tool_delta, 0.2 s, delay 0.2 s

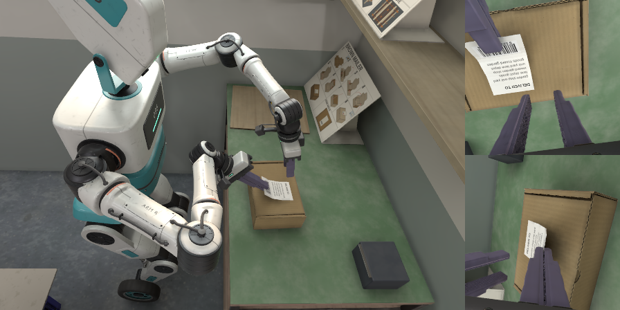R 150 781 559, 77 64 7, -64 77 -5, 0. L 238 761 620, 21 98 2, -8 -1 100, 35. Base. Camera 897, 4 75 66, 100 -6 0

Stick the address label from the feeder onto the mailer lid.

R500515507500500500499 L506448516502500501500 B500500500
